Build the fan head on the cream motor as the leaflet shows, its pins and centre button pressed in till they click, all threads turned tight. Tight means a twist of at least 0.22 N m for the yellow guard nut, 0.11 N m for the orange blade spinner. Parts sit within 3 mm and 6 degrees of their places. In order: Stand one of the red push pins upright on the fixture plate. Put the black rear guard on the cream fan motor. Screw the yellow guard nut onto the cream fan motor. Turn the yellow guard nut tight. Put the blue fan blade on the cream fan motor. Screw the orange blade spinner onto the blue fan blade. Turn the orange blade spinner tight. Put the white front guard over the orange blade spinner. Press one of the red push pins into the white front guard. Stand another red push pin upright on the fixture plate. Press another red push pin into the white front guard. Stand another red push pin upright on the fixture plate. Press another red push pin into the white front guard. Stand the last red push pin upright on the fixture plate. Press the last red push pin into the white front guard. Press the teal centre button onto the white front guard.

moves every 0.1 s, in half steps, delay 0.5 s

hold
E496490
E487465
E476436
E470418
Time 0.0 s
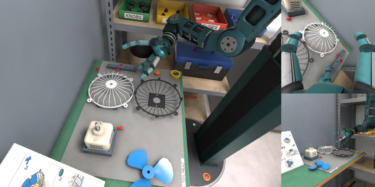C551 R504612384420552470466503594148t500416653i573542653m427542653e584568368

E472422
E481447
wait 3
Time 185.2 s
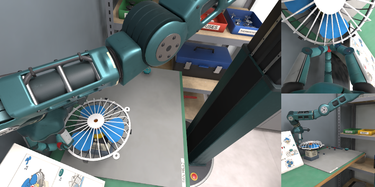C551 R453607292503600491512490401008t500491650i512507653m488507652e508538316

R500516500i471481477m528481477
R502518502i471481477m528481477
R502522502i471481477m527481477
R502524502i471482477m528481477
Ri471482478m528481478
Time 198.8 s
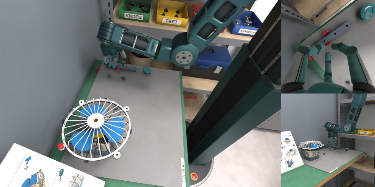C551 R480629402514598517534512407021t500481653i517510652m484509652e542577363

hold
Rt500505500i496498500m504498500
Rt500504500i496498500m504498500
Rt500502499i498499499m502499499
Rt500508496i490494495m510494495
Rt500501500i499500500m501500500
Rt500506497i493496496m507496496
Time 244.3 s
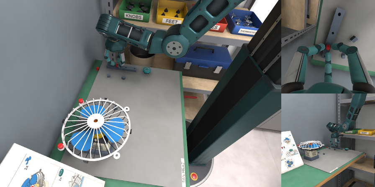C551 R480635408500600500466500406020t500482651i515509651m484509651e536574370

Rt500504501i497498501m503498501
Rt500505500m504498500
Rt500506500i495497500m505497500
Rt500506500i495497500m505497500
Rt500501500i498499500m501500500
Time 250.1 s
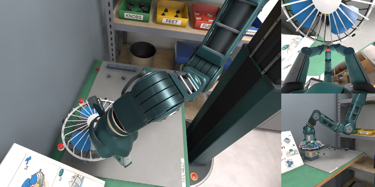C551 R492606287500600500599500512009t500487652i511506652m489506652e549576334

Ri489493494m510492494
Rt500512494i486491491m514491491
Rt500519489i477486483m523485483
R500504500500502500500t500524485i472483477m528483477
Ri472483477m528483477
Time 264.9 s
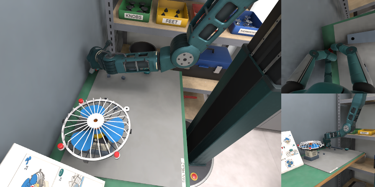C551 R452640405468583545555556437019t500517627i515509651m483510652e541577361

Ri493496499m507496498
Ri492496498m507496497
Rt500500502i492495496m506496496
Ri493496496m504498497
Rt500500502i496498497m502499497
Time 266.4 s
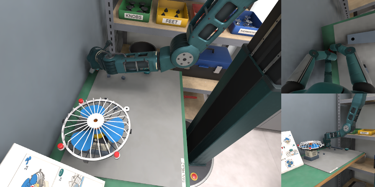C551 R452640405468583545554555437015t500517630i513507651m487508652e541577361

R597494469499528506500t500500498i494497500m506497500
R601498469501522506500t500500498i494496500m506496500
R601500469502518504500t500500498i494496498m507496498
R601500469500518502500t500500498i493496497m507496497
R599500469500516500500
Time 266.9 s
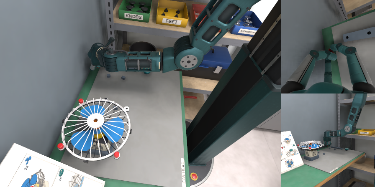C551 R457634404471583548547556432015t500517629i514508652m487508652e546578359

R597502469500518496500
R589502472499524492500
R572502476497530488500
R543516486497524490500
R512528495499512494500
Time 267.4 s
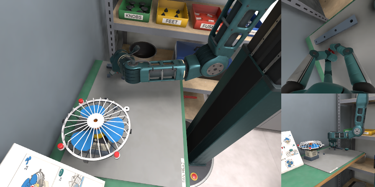C551 R484633395477581553529558424014t500517625i512507654m487507655e567582357

R502528500
R500520500
hold
Rt500500502i500500498m500500498
Ri503502499m497502499
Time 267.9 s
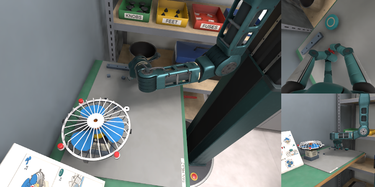C551 R506634389493583555516556419014t500517625i512507654m487507655e575581359

Rt500500503i504503499m496502499
Ri505503499m495503499
Rt500500503i504502500m494503501
Rt500500501i502501501m495503502
Rt500500498i498499501m498501502
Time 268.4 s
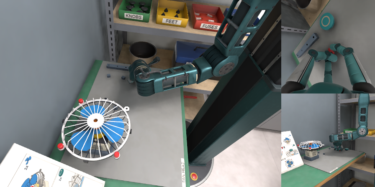C551 R506638389495583555516555418015t500517626i513507654m487507654e573582358

Ri494497500m503499501
Ri494497500m506497500
Ri497498501
R500502500t500500501i500500501m505497501
Ri502501500m502499501
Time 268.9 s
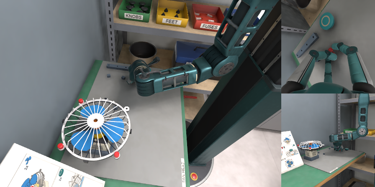C551 R506638389495583555516555418021t500517630i518510653m484509652e573582358

Rt500500502i503502499m500500501
Rt500500501i503502499m497502500
Rt500501498i502501499m494503500
Ri500500499m494503499
R500498500t500500499m496502500
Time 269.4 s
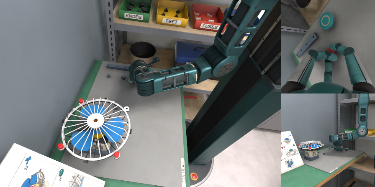C551 R506638388495583555516555418015t500517627i514508654m487507654e573582358

R500476500498502500500t500499501m500500501
R500454502490504501500t500499502i501500501m502499501
R496458504468508499500t500482514i504503500m499500499
R493476505446510497500t500471520i509505500m494503499
R489488507438506494500t500471517i509505499m492505499
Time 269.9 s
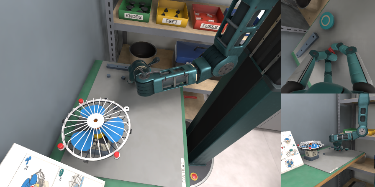C551 R506638388495583555516555418019t500518627i516509653m486508653e573582358

R488494505442498495500t500478510i505503500m495503500
R490496503456494498500t500488505i501501500m499501500
R496498502472494501500t500494502i498499500
R498498502488496501500i497498500
Rt500497501i496498500
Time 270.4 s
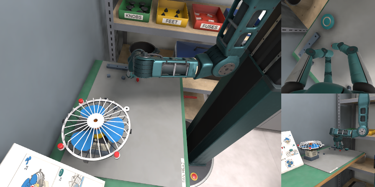C551 R505631388498594535512535407012t500501641i520512653m484509652e574582358

R500500500500500500500
hold
hold
hold
hold
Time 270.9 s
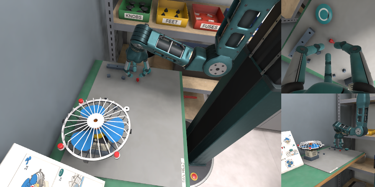C551 R503630388500600500515500401031t500479651i523513652m480512652e570582357

R510512503500508500500
R515522507500514500500
R517524510500514500500
R513522507500512500500
R508522503
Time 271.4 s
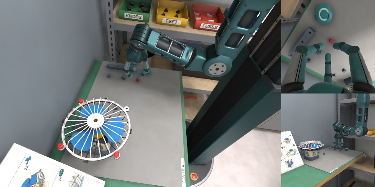C551 R503630388500600500515500401030t500477652i521512652m480512652e570582357

R502522500
R500520500
R500516500
hold
hold
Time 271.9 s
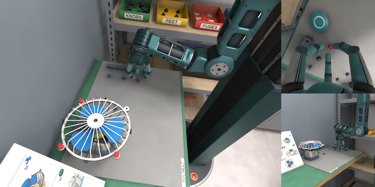C551 R507636390500600500505500400030t500477652i521512652m480512652e572582357

R500502500
hold
Rt500502500i498499500m502499500
Rt500508500i493496500m507496500
Rt500505500i497498500m503498500
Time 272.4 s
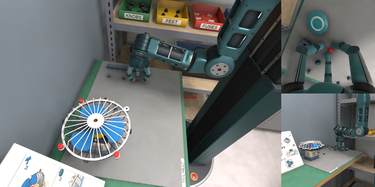C551 R507639390500600500505500400030t500477652i520512652m480512652e572582357

Rt500504498i494497497m506497497
Rt500508497i489494495m511494495
Rt500509496i488493494m512493494
hold
hold
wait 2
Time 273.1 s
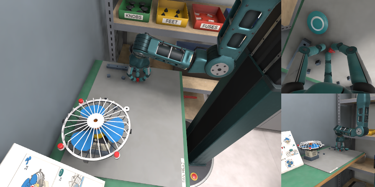C551 R507640390500600500505500400018t500483652i515509652m485509652e572582357

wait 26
R500476500508500503500
R498452502518502506500
R487448513541510512500
R473458528563514516500
R458478542575514513500
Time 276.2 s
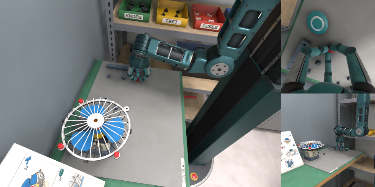C551 R507640390500600500505500400008t500492648i513507650m488507650e572582357

R449494550578512509500
R452502546574504503500
R458504540567496496500
R469504533561490491500
R480504522559480489500
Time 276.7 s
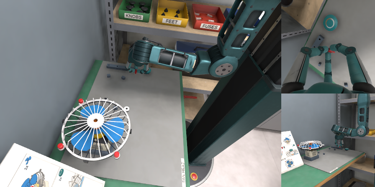C551 R503629395492593536496535407008t500492648i513507650m488507650e573582357

R489508513549476490500
R495518506527484494500
R500518502510494497500
hold
hold
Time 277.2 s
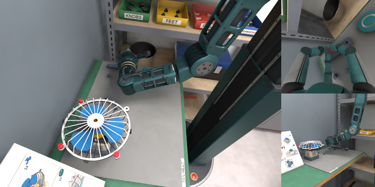C551 R492628408491553584498585447008t500492648i513507650m488507650e555580356

hold
hold
hold
R500502502
hold
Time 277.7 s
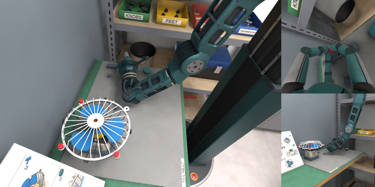C551 R491631409484537592507593464008t500492648i513507650m488507650e547578355

R500500500
hold
hold
hold
hold
hold
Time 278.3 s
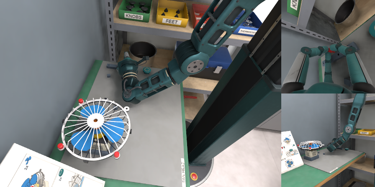C551 R491631409484537591507593463008t500492648i513507650m488507650e547578355

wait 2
R503508494
R503514488
R503512490
R503510494
R500510496
R500510496
R500508496
R501508494
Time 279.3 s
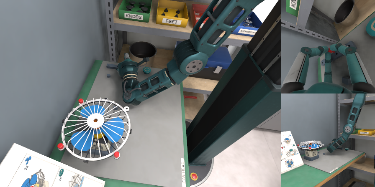C551 R491632409484537592507593464008t500492648i513507650m488507650e545578354

Ri491495496
hold
hold
hold
R498500500500500500500
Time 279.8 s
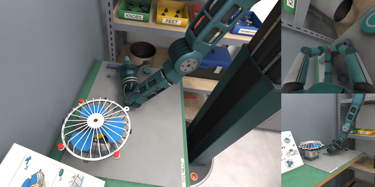C551 R491635407484537592507593464008t500492648i512507650m488507650e540576353

hold
hold
hold
R500500500500500500500
hold
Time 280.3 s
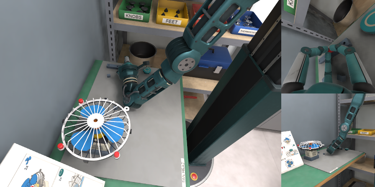C551 R492635406484537592507593464007t500492648i511507651m487507651e538575353

hold
hold
R500502498498500502500m509495495
R500504498498500504500t500496502i496498497m505497497
Rt500490504i503502500m498501500
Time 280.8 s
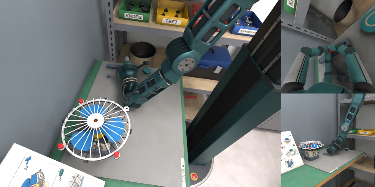C551 R491635406485537592507593464008t500492648i512507651m487507651e538575353

R500504498500498500500t500488504i507504501m494503501
Ri508505502m495503501
R500502498498500502500t500495501i510506503m496502501
R502490500494504503500i511506504
R502474500492508503500t500499500i511506504
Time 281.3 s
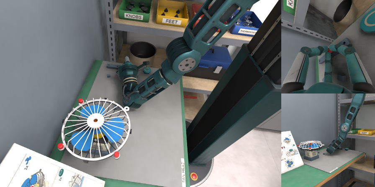C551 R491635406484537592506593464008t500491648i512507651m487508651e538575353

R502464500485514507500
R500466502466528517500i499500500m501500500
R500472504448538521500i497498499
R495480506436540520500
R497486508428536516500i498499499
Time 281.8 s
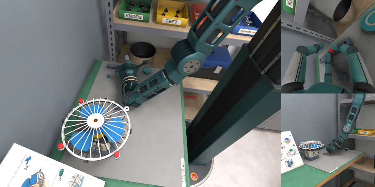C551 R491633406485539591505592461028t500478652i519511652m481511652e543577353

R497490510425528511500
R499494510423520507500
R499496508425510505500
R497498506435500506500
R500502504453496504500
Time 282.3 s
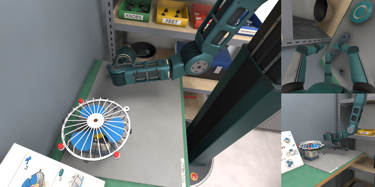C551 R491627406501573568477566429028t500478652i520512653m481511652e551580356

R500508502472496501500
R500516500
R500518498
R500512498
R500504500
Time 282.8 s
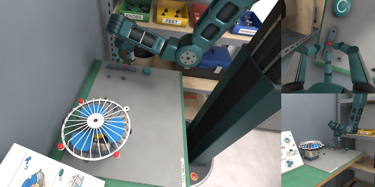C551 R491627407500600508465508407027t500478652i519511652m481511652e547578364

hold
hold
hold
hold
hold
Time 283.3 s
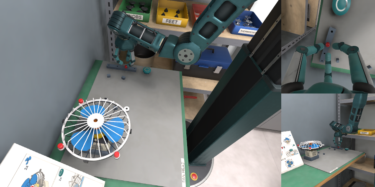C551 R491630407500600500466500406027t500478652i519511652m481511652e547578366

R500514502
R500528502t500503499i496497498m505497498
R500530502t500502500i498499500m502499500
R500522500t500502499i497498499m503498499
R500512500t500505498i494496497m506496497
Rt500500501i499500500m501500500
Rt500502500i497498499m503498499
Rt500498501i503502502m496502502
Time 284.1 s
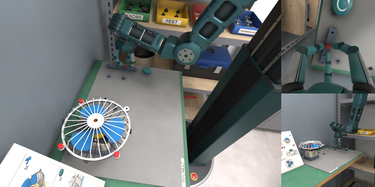C551 R491633407500600500466500406026t500479652i519511652m482510652e547578367

Rt500501501i501501502m499501502
Rt500503501i499499502m501499502
Rt500504500
Rt500505500i496498500m504498500
Rt500505500i495497500m505497500
Rt500503500i498499500m502499500
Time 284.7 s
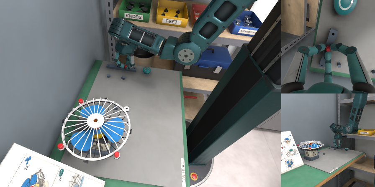C551 R491636407500600500466500406018t500482652i515509651m486508651e547578366

Rt500503498i495497497m505497497
Rt500507496i491495494m509495494
Rt500509494i487493492m513493492
Rt500509495i488493493
hold
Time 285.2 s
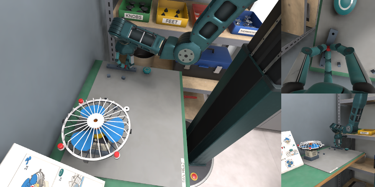C551 R491636407500600500466500406011t500487653i513507653m488507653e547578366

hold
hold
R500498500
R502472498500500504500
R502442496503498508500
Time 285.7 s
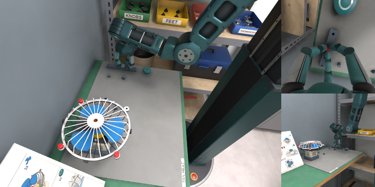C551 R491636407500600500466500406009t500487652i512507652m489506652e547578366

R503416488508490521500
R504402476513484535500
R510402459515478539500
R509410443517470536500
R507426424515462529500
R508440412512458525500
R509458402510454519500
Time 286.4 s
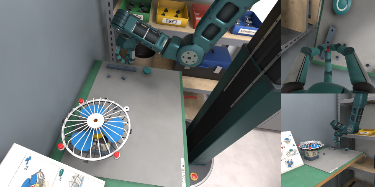C551 R491625406492600503469500405009t500487652i512507652m489506652e551579365

R507472396509450515500
R508486392507448511500
R508496390508446505500
R506500390508444497500
R504500390507444491500
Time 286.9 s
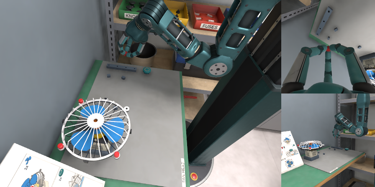C551 R493604392463592509493507400009t500487652i512507652m489506652e573582357

R504500388508444483500
R504502390512444475500
R501502394515446467500
R501500402520450462500
R499498422521456462500
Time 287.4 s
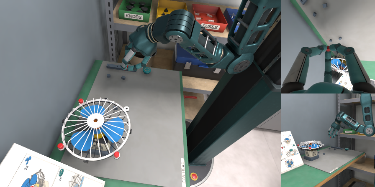C551 R495598361454588495542517411009t500487652i512507652m489506652e586580361

R499500444519464468500
R501506470512478479500
R501514488505488488500
R502520498
R500520500
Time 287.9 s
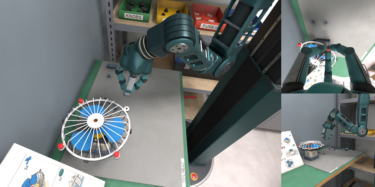C551 R496599332481598491582510444009t500487652i512507652m489506652e568582356

R500512500
hold
hold
hold
R500500500
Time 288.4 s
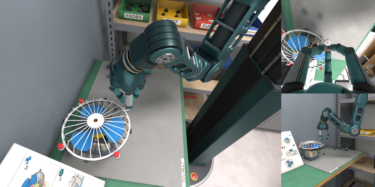C551 R497601325500600500592500461009t500487652i512507652m489506652e558580349

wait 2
R498510502
R496518504
R496518504
R498512502
R500512500
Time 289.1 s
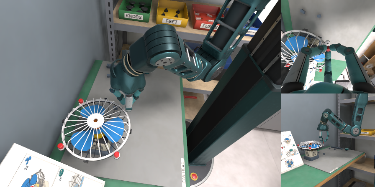C551 R497603325500600499592500461009t500487652i512507652m489506652e559581350

R502512500502500500500
hold
R500506500
hold
hold
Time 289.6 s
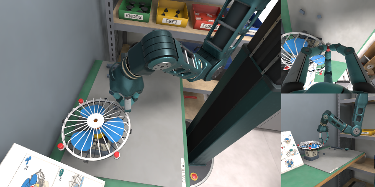C551 R496606325500600499592500461009t500487652i512507652m489506652e560581351

Rt500510495i485492491m515492491
Rt500518490i476486483m524486483
Rt500522486i471483477m529483477
Rt500522486
R500506500
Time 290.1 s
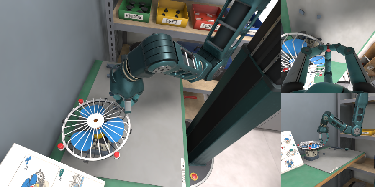C551 R496608325500600500592500461009t500488652i511507652m489506652e561581351

R500510500
R500514500
R500518500
R500520500
R500522500
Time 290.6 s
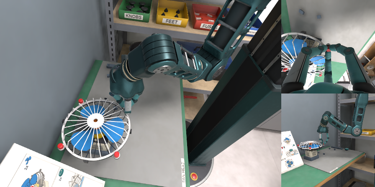C551 R496608325500600500592500461007t500489651i511506651m490506652e561581351

R498520500
R498518500
hold
hold
R498514500t500512494i485491491m515491491
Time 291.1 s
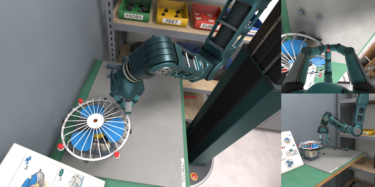C551 R496609325499600500592501461007t500489651i511506651m490506651e561581352

R498512500t500500501i499500500m501500500
R498508500t500499500i501500500m499500500
R498506500t500498500i501501500m499501500
R498504500t500498500i501501500m498501500
R498498500500502498500t500497500i502501499m498501500
R498484500m497501500
